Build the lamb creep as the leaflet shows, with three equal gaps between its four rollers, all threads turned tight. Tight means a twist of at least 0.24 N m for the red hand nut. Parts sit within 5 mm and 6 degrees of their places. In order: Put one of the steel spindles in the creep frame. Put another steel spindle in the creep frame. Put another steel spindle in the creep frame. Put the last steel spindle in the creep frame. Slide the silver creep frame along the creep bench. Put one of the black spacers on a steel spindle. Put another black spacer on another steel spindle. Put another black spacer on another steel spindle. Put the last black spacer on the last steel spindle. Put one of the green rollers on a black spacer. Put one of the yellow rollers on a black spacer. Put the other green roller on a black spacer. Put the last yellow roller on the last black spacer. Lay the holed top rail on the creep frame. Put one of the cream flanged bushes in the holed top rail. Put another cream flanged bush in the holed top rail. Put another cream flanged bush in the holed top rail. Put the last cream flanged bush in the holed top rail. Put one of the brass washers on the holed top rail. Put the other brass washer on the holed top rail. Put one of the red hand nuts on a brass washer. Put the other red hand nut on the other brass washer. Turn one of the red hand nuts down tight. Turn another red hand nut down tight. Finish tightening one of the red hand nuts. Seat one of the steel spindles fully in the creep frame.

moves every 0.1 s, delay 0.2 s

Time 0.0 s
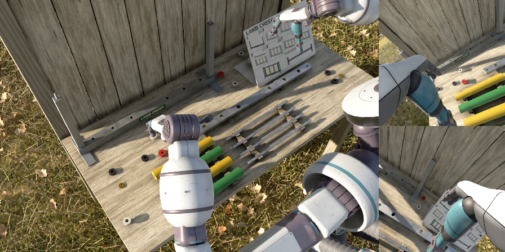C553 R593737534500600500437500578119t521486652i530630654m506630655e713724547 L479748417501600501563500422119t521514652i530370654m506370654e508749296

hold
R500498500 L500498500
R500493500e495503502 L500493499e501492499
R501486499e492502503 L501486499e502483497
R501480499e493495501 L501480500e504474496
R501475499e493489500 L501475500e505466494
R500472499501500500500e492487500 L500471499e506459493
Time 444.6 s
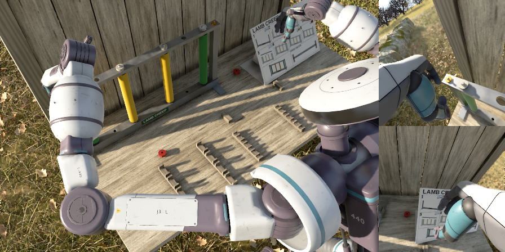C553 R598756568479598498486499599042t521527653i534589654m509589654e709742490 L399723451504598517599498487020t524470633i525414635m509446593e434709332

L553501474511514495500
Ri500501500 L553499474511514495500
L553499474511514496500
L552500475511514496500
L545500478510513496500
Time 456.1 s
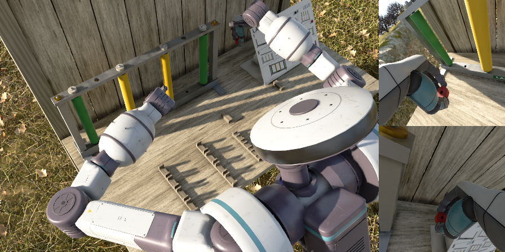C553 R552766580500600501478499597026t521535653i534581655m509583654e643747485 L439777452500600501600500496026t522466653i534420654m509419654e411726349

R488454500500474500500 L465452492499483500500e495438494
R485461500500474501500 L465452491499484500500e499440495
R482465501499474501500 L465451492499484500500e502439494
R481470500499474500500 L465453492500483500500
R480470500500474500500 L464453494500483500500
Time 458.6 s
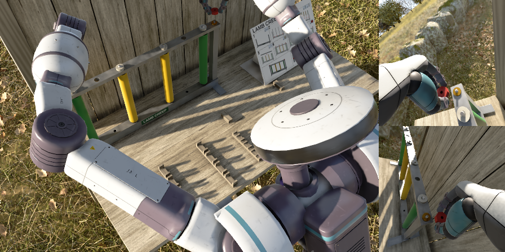C553 R522726574500600500400500508026t522535653i534581655m509582654e608722496 L382725456500600500571500571026t522466653i534420654m509419654e422666363

L499500501
L498501502
L497501503
L497501504
Rt500513497 L497501504
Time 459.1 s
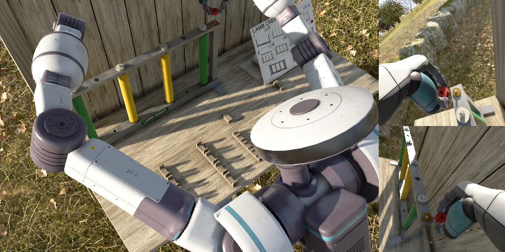C553 R522726574500600500400500508026t522535653i534581655m509582654e608722496 L380725457500600500571500571026t522466653i534420654m509419654e423666364

L497501504
L496501503
L496501503
L496501503
L497501504
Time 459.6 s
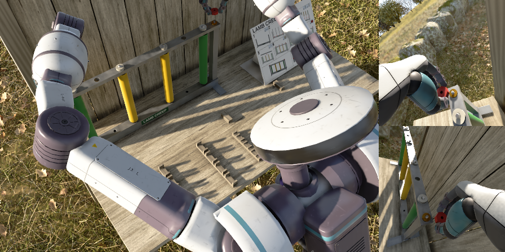C553 R522726574500600500400500508026t521535653i534581655m509582654e608722496 L379725458500600500571500571026t522466653i534420654m509419654e423667367

L497501504
L497501503
L496501503
L496502503
L497502504
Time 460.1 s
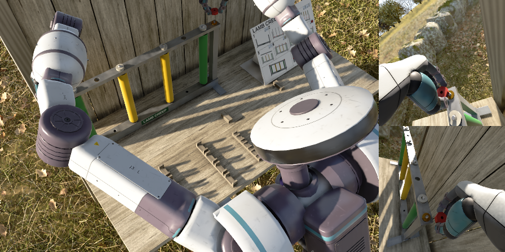C553 R522726574500600500400500508026t521535653i534581655m509582654e608722496 L377726460500600500571500571026t522466653i534420654m509419654e424668369

L497501504
L497501503
L498502501
L500502500t500488497i499507498
L500502499
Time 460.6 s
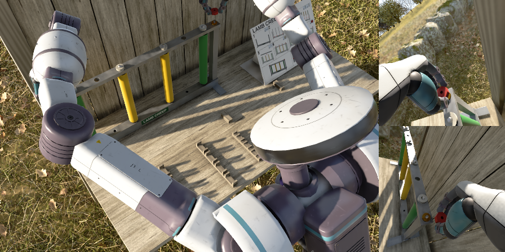C553 R522726574500600500400500508026t521535653i534581655m509582654e608722496 L375727462500600500571500571026t522466653i534420654m509419654e425669371

L500502499
L500502500
L500502500
L500503500
L500503500
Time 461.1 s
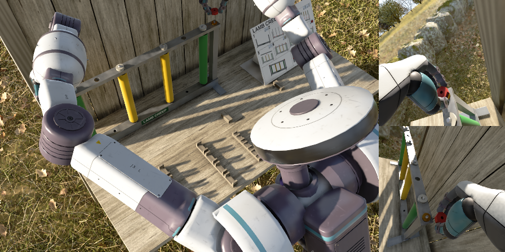C553 R522726574500600500400500508026t521535653i534581655m509582654e608722496 L375728462500600501571500571026t521466653i534421654m509419654e425670371

L500503500
L500500500
hold
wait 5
R500500498
R500501496
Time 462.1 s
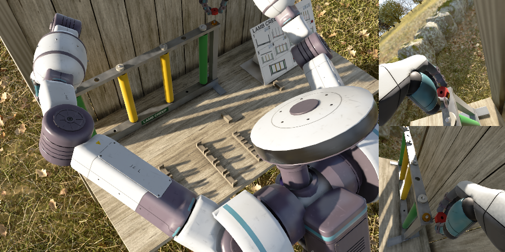C553 R522726574500600500400500508026t521535653i534581655m509582654e608722496 L375729462500600500571500571026t521466653i534421654m509419654e424670370

R500501495
R500502495
R500501495
R500501495
R500500496
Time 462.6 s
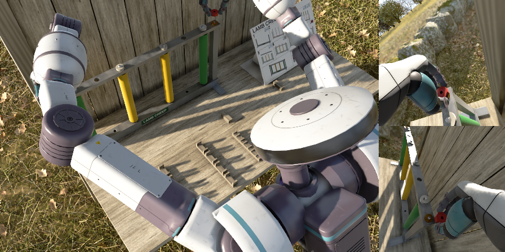C553 R522727571500600500400500508026t521535653i534581655m509582654e609724495 L375729462500600500571500571026t521466653i534421654m509419654e424670370

R500501495
R499501495
R500502495
R499501495 Lt502488497
R500501495
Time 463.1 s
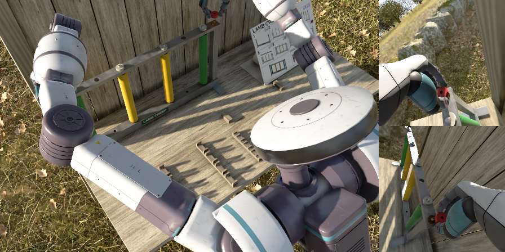C553 R522727569500600500400500508026t521535653i534581655m509582654e611726495 L375729462500600500571500571026t521466653i534421654m509419654e424670370

R499501495
R500501495
R500501495
R500501496
R500502497
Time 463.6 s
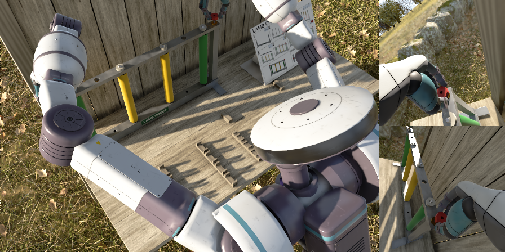C553 R522728566500600501400500508026t521535653i534581655m509582654e613727495 L375729462500600500571500571026t521466653i534421654m509419654e424670370

R500502499
R500503500
R500503500
R500503500
R500502501
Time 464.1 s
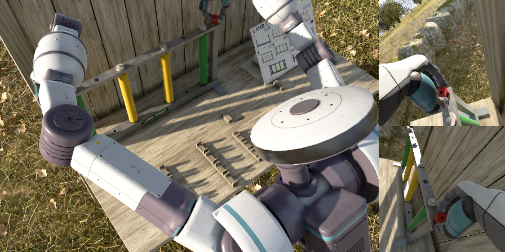C553 R522729565500600500400500508026t521535653i534581655m509582654e613729495 L375729462500600500571500571026t521466653i534421654m509419654e424670370

R500502501
R500502500
R500503500
R500502500
R500502500
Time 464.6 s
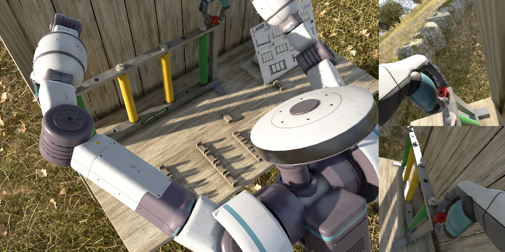C553 R522730565500600500400500508026t521535653i534581654m509582654e614729494 L375729462500600501571500571026t521466653i534421654m509419654e424670370

hold
R500500500
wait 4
Lt503488497
R499500500500501500500 L500500500500501500500
R498500501500507500500 L500500498500507500500
R497500502500516500500 L499499497500517500500
R497500502500530500500 L499499498500533500500e485491462
R498501502500542500500 L498500500501547500500
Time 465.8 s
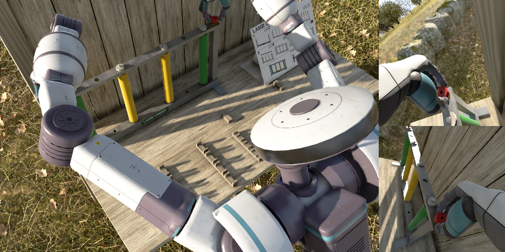C553 R521730566500600500401500515026t521534653i534580654m509581654e615730494 L376729461500600500575500566026t523467653i534421654m509420654e423669367

R499501501501548500500t499515496m500497499 L499499500501555500500e478496441
R499501502501549500500 L499499500501556499500t499487497
R499501502501548500500 L499500501501556499500e481510443
R499500503501547500500 L499500501501555500500
R500500503501544500500 L499499501501551500500e487517458
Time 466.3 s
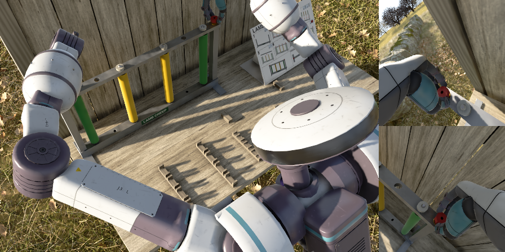C553 R521730566500600499438500578026t520533653i534579654m509581653e620734493 L376729461500600499599500486026t524467653i534421654m509420654e413669340

R500500503501540500500 L499499501501546499500
R501500503501537499500t503515497i499496499 L499499501502542499500t498488497m500504499
R501500502500535499500 L500499501502540499500e494518485
R501500502500534499500 L500499501501538499500
R501500502501530499500t504517496e478487502 L500499502501535499500
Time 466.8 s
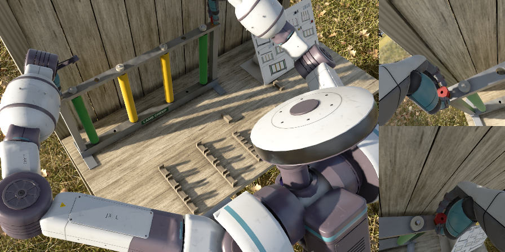C553 R521730566499600500506500600026t519533653i534578654m509581653e608733494 L376729462500600500555500416026t523467653i534421654m509420654e408678326

R500500502501526499500e494466506 L500499502501530499500e495527506
R500500501500522499500t504516497e506448508 L500499501501526500500e496531511
R501500502500521499500e507439507 L500499501500524500500e497531515
R502501502500522500500e502440504 L500499502500525499500e499527520
R502501502500525500500e494440500 L500499501500528499500e501524527
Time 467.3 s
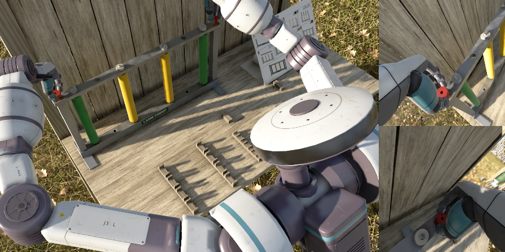C553 R521730566500600501554499584026t519534653i534579654m509582654e605715496 L376729462499600500498500400026t522467653i534421654m509420654e406691330

R502501502499528500500e483441497 L501499501500532499500
R502501502499530500500e477443493 L501500501500535500500
R503502501500534500500 L501499501499539500500
R503502501500539500500 L501499501499544500500t498488497m500505498
R503501502500535500500e457458484 L502500502499539499500
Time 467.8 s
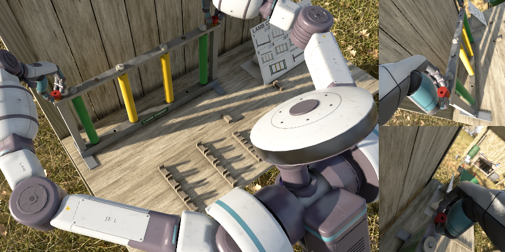C553 R521730566500600500584500554026t520534654i534580654m509582654e596687494 L376729462499600502450501413026t522466653i534421654m509419654e409698346

R503500501500520499500 L502499502499522499500
hold
L502499501499501501500
R503501501500500500500
hold
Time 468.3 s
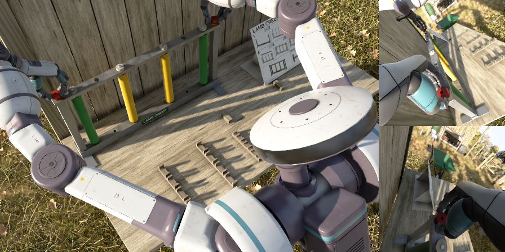C553 R521730566500600501598500518026t521534654i534580654m509581654e584676490 L376728462500600501418501442026t521467653i534421654m509420654e415697362

R503501501500501500500t504524493i498490497m500492497
R503501501500503500500t506535487i498484495m499487495e497498499
R503501501500506500500t506538485i497483494m499486494e492495497
R503501501500511500500t506539485i497482494m499485494e485492494
R503501501500511500500
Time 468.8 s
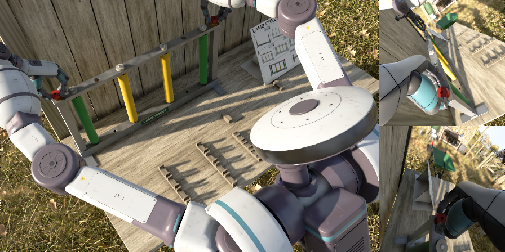C553 R521730566499600501599500516024t521535653i534579654m508580653e583675489 L376728462500600501418500442026t521467653i534421654m509420654e415697362

R503501501500507499500
Re496499498
hold
hold
hold
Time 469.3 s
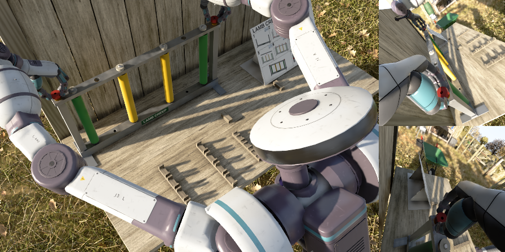C553 R521730566500600501600500505024t521535653i534579654m508580653e578674488 L376728462500600501418500442026t521467653i534421654m509420654e415696362

R503501501500500500500t503522494i498490497m500492497 L502499502t500493499i499503499m500503499
R503501500500499500500t500502500i500499500m500499500 L502499503t500499500i500501500m500501500
R502501500500498500500t500499500i500501500m500501500 L501499502500498500500t500501500i500499500m500499500
R501501501499497500500 L501499502500496500500
R500501500499490500500t500501500i500501500m500501500 L500500501500490500500t499499499i500498500m500498500
R500501500500484500500t500501499i500502500m500501500 L499500500500482500500t500499499i500498500m500498500
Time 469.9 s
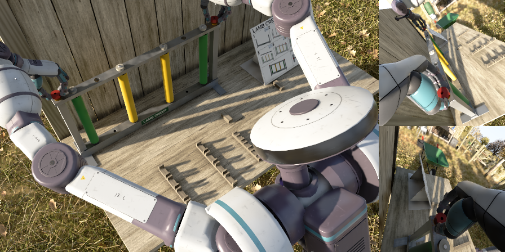C553 R522730566499600501600500507028t521532654i534580654m508581654e579673488 L376728462500600501419500441029t521470653i534421654m509419654e414697362

R500500499500481500500t500498499i500505500m500505500 L500500499500469500500t499502499i500495500m500495500e483504450
R500499499500480500500t500494499i500507500m500508500 L501499498501459500500t500504500i500493500m500494500
R501499499500481500500i500506500m501507501e522489500 L501499497501455500500
R501499499500483500500t500497500 L501499498502456500500
R500500500500484500500t501500500m501500501 L501499500502458500500t501500500e494489459
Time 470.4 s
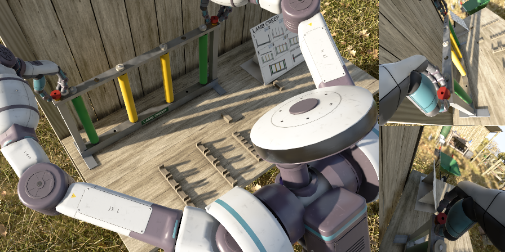C553 R521730566500600500592500538040t521527653i534587654m508589654e589669489 L376729462500600499464499407040t521473653i534413654m509413654e407698340

R500501501500484501500t500501500 L501500501501460500500t501499500
R500500501500484501500 L501500501501460500500
R501502500500484501500t500501500 L501502500501460500500
R500500500500484500500 L500500500501460501500
R500499500500484500500 L500499500500459501500
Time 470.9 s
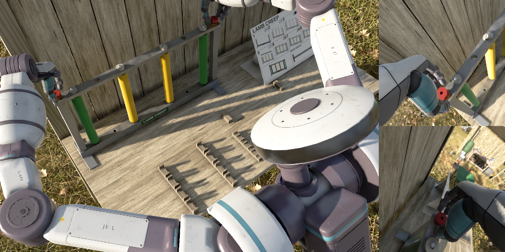C553 R521730566500600500577500563041t521527653i534588654m509589655e599666489 L377729462501600500536500407041t522473653i534412654m509412654e406692326

R499500500500483501500e520496499 L500500500500456501500
R500500501500482501500 L500500501500454501500
R501500500500481500500 L500501501499451501500e508487535
R501500500500480500500 L500499501499448501500
R501501501500479501500 L501499501498447501500e515486550
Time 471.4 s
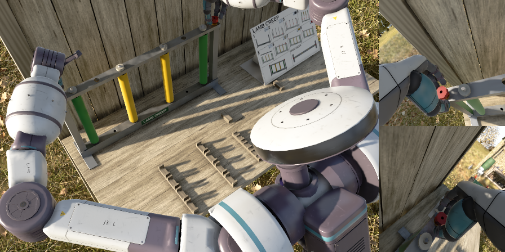C553 R521730566500600500557500582040t521527653i534588654m509589655e609665489 L377729462501600501588500452041t522473653i534412654m509412654e408687335

R501500501500479501500 L501500501498447501500
R500500500500480501500 L501499501498447501500e521494557
R500501500500480501500 L501502500498447500500
R500500500500479501500e523503498 L500502500498447500500e533473559
R500500500500480501500 L500502500498448500500e540465560
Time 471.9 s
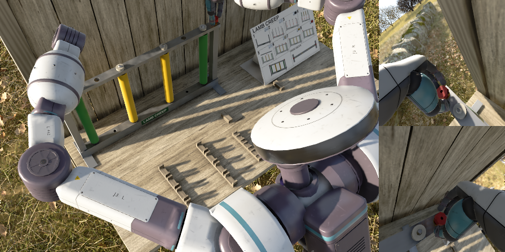C553 R521730566500600501523499597040t521528653i534588654m509589655e621666489 L377728462500600502591499542041t522473653i534412654m509412654e416684361

R501500500500486501500 L499493500498462501500e534473544
L501495500499483501500e516491522
hold
L498501498499500500500
hold
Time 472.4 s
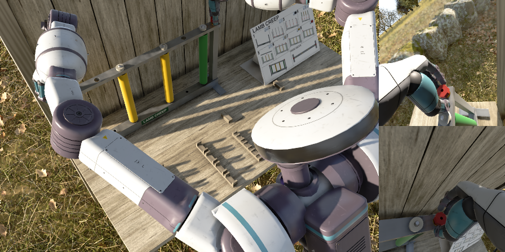C553 R522730566499600501499499600040t521528653i534588654m509589655e628667489 L377729462499600501550499587041t522473653i534412654m509412654e427674378

hold
hold
L502499500
R502500500 L502499500
R502500500 L501499500
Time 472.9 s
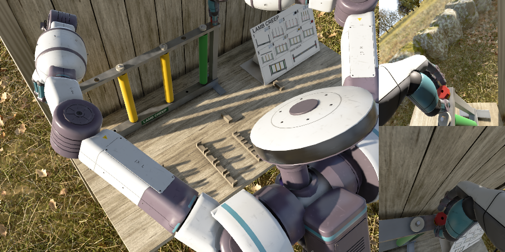C553 R522730566499600501499499600040t521528653i534588654m509589655e627667489 L377728462500600500550500587041t522473653i534412654m509412654e427674378

hold
hold
R500500501i500499500m500499500
R500500502t500504500i500496500m500495500
Rm500495500
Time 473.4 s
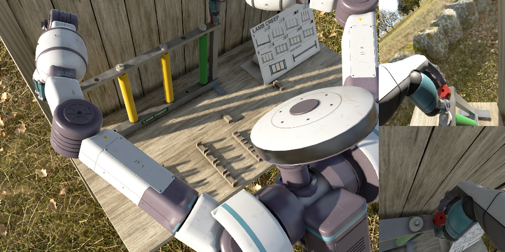C553 R522730566499600501499499600040t521528653i534587654m509588655e628668489 L377728462500600500550500587041t522473653i534412654m509412654e428674378

R500500502t500504500i500495500m500495500
Rt500499500i500495500m500495500
Rm500495500
Ri500495500m500495500
Ri500495500m500495500
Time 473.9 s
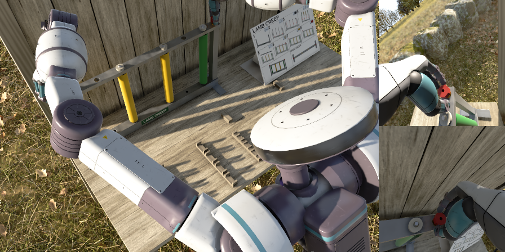C553 R522730567499600501499499600032t521528653i534581654m509580655e628668489 L377728462500600500550500587041t522473653i534412654m509412654e428674378

Ri500495500m500495500
Ri500501500m500494500
Rm500494500
Rt501508499i499495499m500497499
R499500499t501520496i498489497m499493496
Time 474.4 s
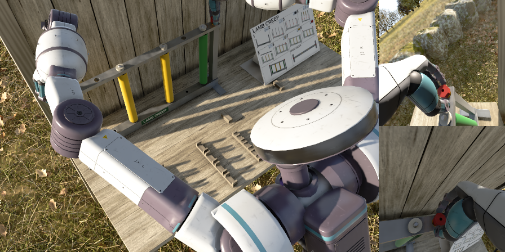C553 R522730567499600501499499600028t521528653i534579655m509573655e628668489 L377728462500600500550500587041t522473653i534412654m509412654e428674378

R498500498t501521495i498488497m499492495
Rt502524494i498487496m499490495
Rt503527492i498485495m500488494
Rt503530491i497483494m499487493
Rt504533490i497482494m499485493
Rt504536488i496480493m499484492
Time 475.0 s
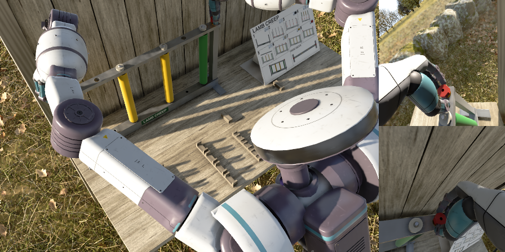C553 R522730567499600501499499600024t521531653i534578655m509573654e628668489 L377728462500600500550500587041t522473653i534412654m509412654e428674378

R499499499499503500500t504532490i497482494m500486493
R499499499500506500500t505536488i497480493m499484492
R499499499500510499500
R499499499500513499500
R500500499500515500500
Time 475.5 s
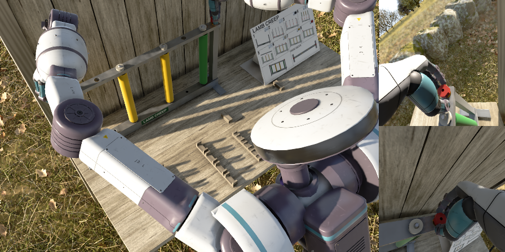C553 R522730566499600501507499600023t520531653i535577655m508573654e625667489 L377728462500600500550500587041t522473653i534412654m509412654e428674378

R500500499500515500500
R500499500500515500500e482494500
R499499500500515499500
R499499500500515499500
R500499500500515500500
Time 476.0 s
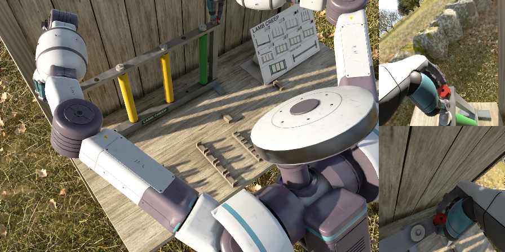C553 R522730566500600501535499594023t519532653i535577655m507573654e618665489 L377728462500600500550500587041t522473653i534412654m509412654e428674378

R500499500500515500500
R500499500500514500500
R500499500500514499500t508536488e481498500
R500499500500515499500
R500499500500515500500
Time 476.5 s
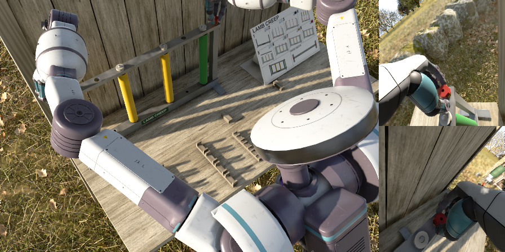C553 R522730566500600501558499582023t519531653i535577655m507572654e610665489 L377728462500600500550500587041t522473653i534412654m509412654e428674378

R499499501500515500500i495480492
R500499501499515500500
R500499501500513500500e484500499
hold
hold
